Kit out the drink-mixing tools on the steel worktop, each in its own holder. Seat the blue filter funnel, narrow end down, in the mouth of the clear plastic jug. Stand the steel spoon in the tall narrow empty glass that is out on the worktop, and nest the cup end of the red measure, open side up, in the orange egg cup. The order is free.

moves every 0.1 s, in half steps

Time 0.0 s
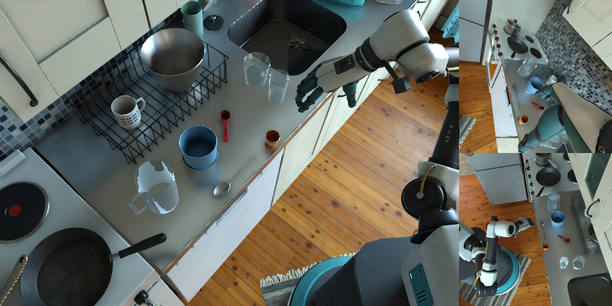C561 R555679380500600500400500494096t515488623i521606624m504606625r487607622l472604602e644673400

R498496496
hold
Ri501500500r500489501l500498501
R500496497i502500500m501500500r500458494l502476507
Rm502500500r502436467l506446496
Rm502500500r503447447l507438468
Ri501500500r502475452l504460454
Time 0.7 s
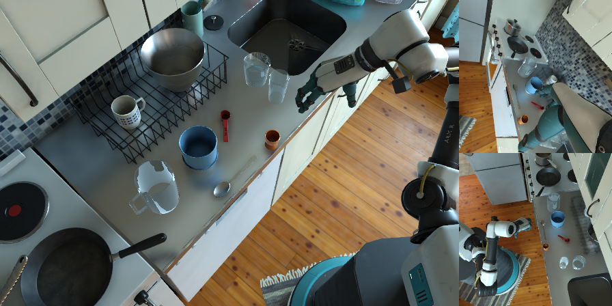C561 R555679380500600500400500494096t515488623i523606624m506606625r489544593l477552599e644673400

Rl502487464
hold
Rt500501500i500499500m500499500r500500498l501501493
R496496499499500501500t500512501i500485501m500488500
R487494502497502503500
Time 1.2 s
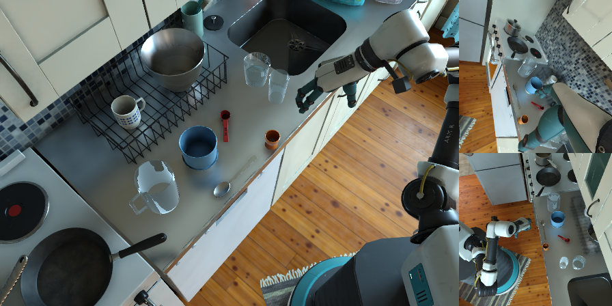C561 R554679380500600500400500494096t515491624i524601625m506604625r490540567l479539560e644674401

R486494503t500515501i500487500m500488500
Rt500513500i500489500m500488500
Rt500514500i500488500m500488500
Rt500513500i500488500m500488500
Rt500512500i500488500m500488500
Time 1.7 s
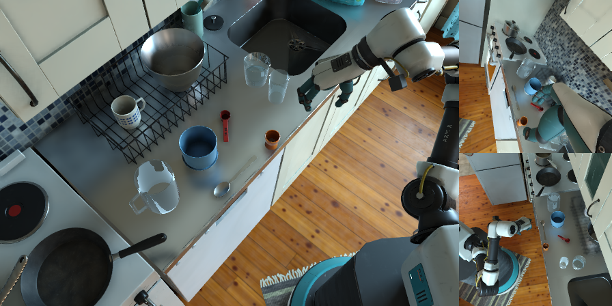C561 R553679381499600499400499495058t515511624i524581625m506585625r490540567l479539559e643674401

Rt500510500i500495500m500488500
R498496496t500502500i500495500m500495500
R497492494t500502500m500496500
Ri500498500r500500499
Rt501509498i500496499m500495498r500501498l500500499
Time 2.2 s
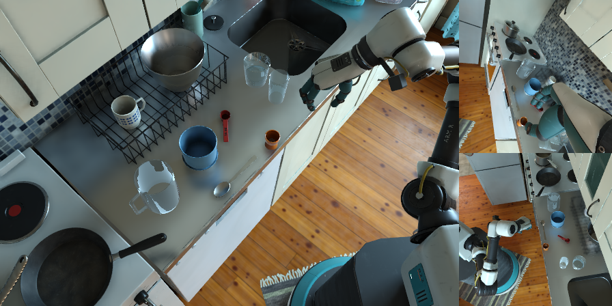C561 R552678381499600499400499495037t515520624i524572625m506573625r490540566l479539559e643672400

R500496494t500502500i500499500m500499500r500500499l500499500
hold
Ri500502501r500500501
R497496497499500501500i500501500
R490496496
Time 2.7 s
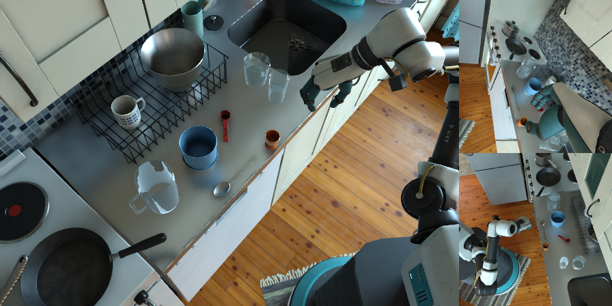C561 R552678381498600499400498495034t515522624i524571626m506572625r490540566l478539559e643673400

R480498495496502502500
R469498496492506503500
R457500496487508502500
R445502495483510504500
R436504496482512505500
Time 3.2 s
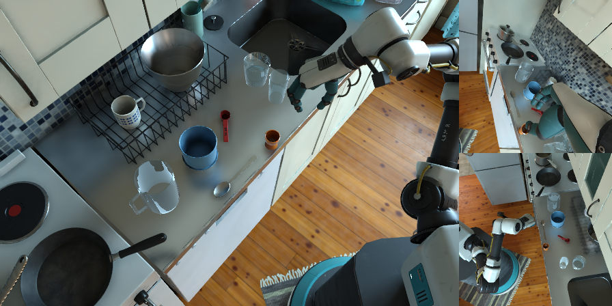C561 R545679380497600491400497499034t515522624i524571625m506572625r490540566l478539559e639670400

R426508498479512505500
R419512499478514504500
R411518503476518505500
R405522506475520507500
R403528511472522507500
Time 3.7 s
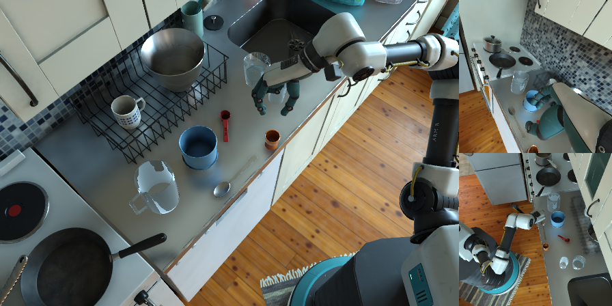C561 R522684380489595471401494515034t515522624i524571625m506572625r490540566l478539559e628665400

R402534516472522507500
R403540520473524508500
R405546524473526508500
R409550528475526507500
R416554532476524508500
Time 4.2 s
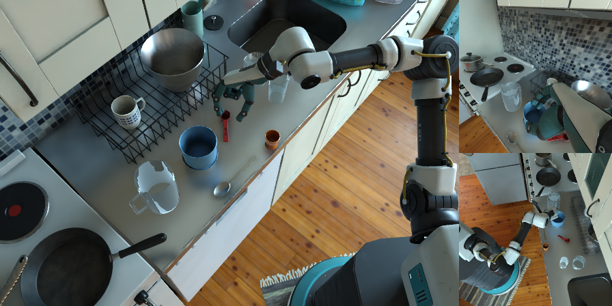C561 R496695386476584452407495537034t515522624i524571625m506572625r490540566l478539559e612664400

R422558535479524508500
R431560537479524508500
R439560537482522508500
R448558536485520508500
R458554534486520506500
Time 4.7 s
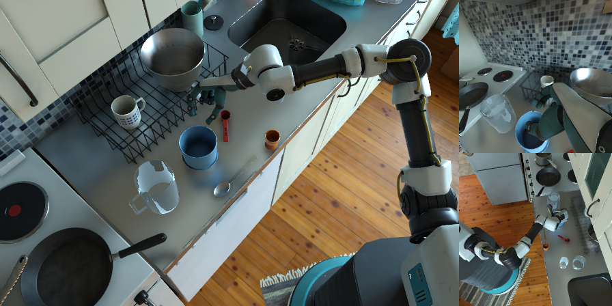C561 R478711395461573444416498555034t515522624i524571625m506572625r490540566l478539559e598668401

R466550531486518506500
R474546528489514506500
R480540525492512506500
R487532520493510505500
R492524515
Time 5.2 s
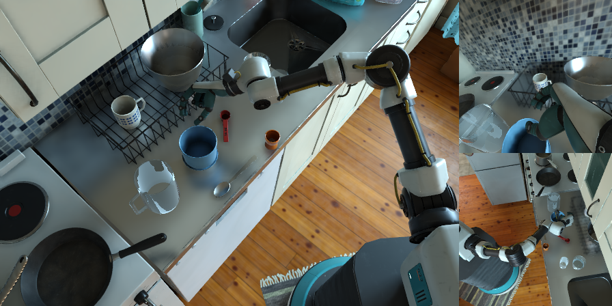C561 R470723403451565442424500564034t515522624i524571625m506572625r490540566l478539559e591673401

R498514509499504501500
R501504501499502501500
hold
hold
hold
hold
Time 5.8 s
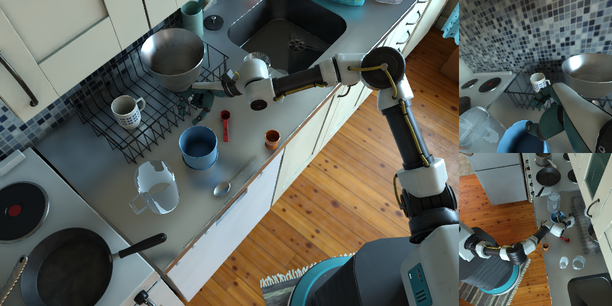C561 R469726405450564442425500566034t515522624i524571625m506572625r490540566l478539559e589673401

hold
R510492501
R519484512499502501500e525524523
R529476524
R535474530497500503500
R534474528497500503500
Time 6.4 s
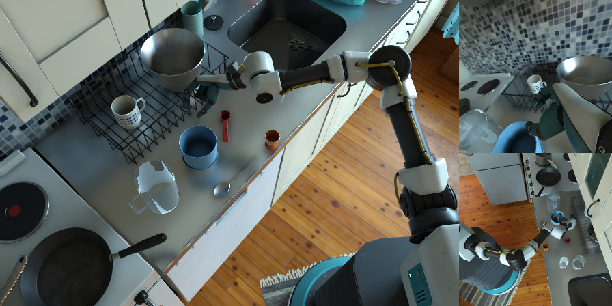C561 R473722410448563442425500566034t515522624i524571625m506572625r490540566l478539559e595678405

R529482519497500503500
R520488508
hold
hold
hold
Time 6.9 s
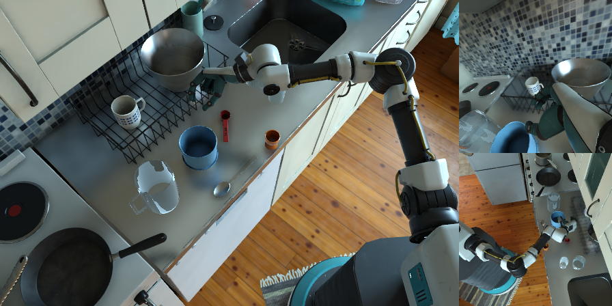C561 R476720413448562441425500566034t515522624i524571625m506572625r490540566l478539559e600685409

R506496497
hold
R511504494500502497500
R515508487500508497500
R513508482500512500500
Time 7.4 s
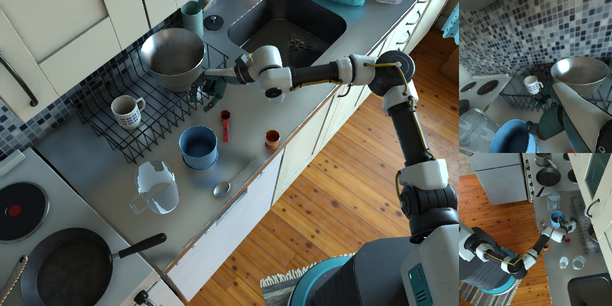C561 R478721412447563442427501568034t515522624i524571625m506572625r490540566l478539559e603693412

R511506483501514501500
R506506478503516500500e492628506
R502506477501516499500e483608495
R499504480501516499500e478582488
R498504485503516500500
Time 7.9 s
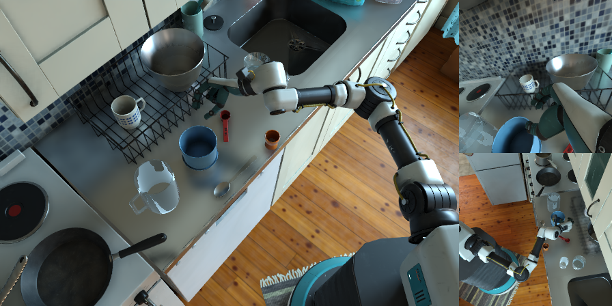C561 R478723408440563451437501578034t515522624i524571625m506572625r490540566l478539559e601721413

R497502486501516501500
R492506488500516500500
R488502486501516499500
R485502484501516499500
R487502485501514499500
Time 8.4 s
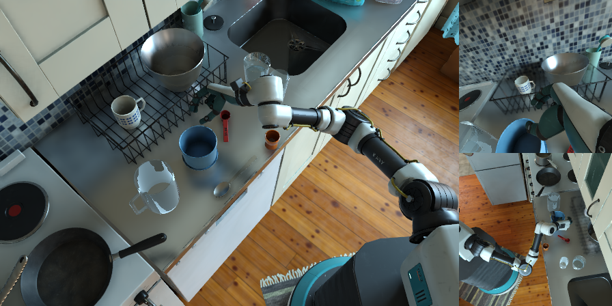C561 R475725406434564461449500586034t515522624i524571625m506572625r490540566l478539559e587742404

hold
hold
hold
hold
hold
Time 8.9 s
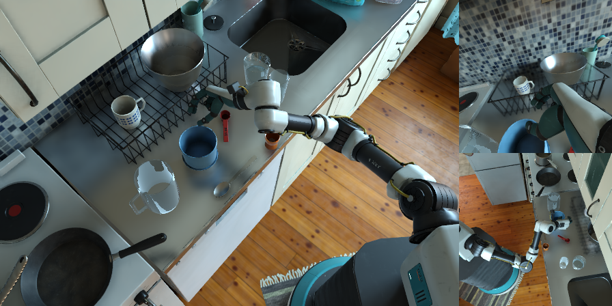C561 R474725405433564463452500588034t515522624i524571625m506572625r490540566l478539559e583745400

hold
R503496497
hold
hold
hold
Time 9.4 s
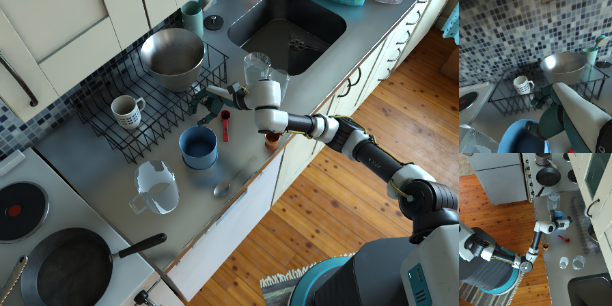C561 R475725405433564463452500588034t515522624i524571625m506572625r490540566l478539559e583745401

R497514494t500505500i500496500m500495500
R491532492
R487542491t500505500i500496500m500495500
R487540491t500504499m500498499
R490534491t501510497i500495499m500495498r500500498l501501498
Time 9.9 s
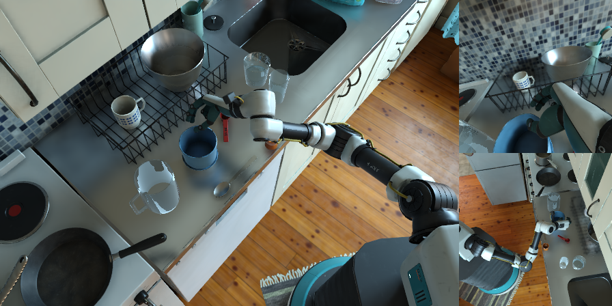C561 R472733404433564463452500588024t515528624i524567625m506566625r490540566l478539559e583751398

R491528492t500503500i500499500m500498500r500500499l500501500
R491524492t500506498i500497499m500496499r500500498l500501498
R494522492t499495502i500501501m500502501r500500501l500500501
R497512494
hold
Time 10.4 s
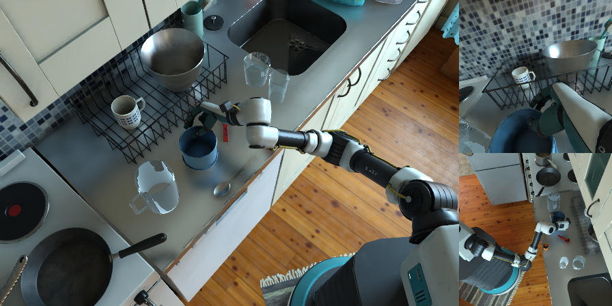C561 R469740403433564463452500588019t515530624i524565625m506564625r490540565l478539559e582755394

hold
R503496497t500499500
Rt500506500i500494500m500496500
hold
Ri500494500m500495500
Rt500505500i500493500m500495500
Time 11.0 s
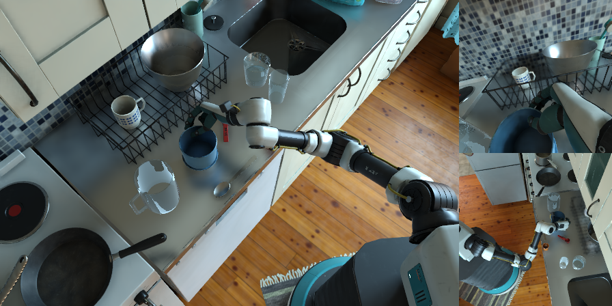C561 R469740403433564463452500588011t515534625i524560626m506561625r490540566l478539559e582755394

Rt500505500i500494500m500495500
Rt500505500i500493499m500495500
Rt500505500i500494499m500495500
Rt500502499i500498499m500495500
Rt500501499m500495500
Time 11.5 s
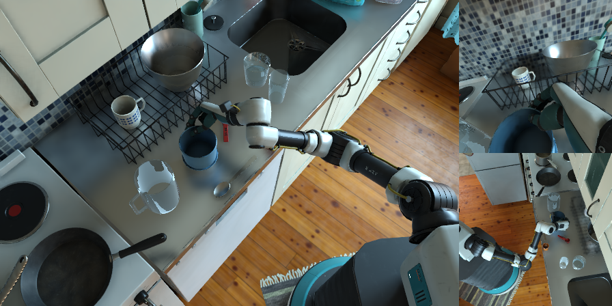C561 R469740403433564463452500588001t515538625i525554626m506553625r490540566l478539559e582755394

Rt501511497i498494498m500498499
Rt503525490i497487495m500492495r500500498l500500498
Rt505537481i495481491m499487490r500500497l501500497
R501494499t505538479i494479490m499484490
R503482500r500500497l501501497
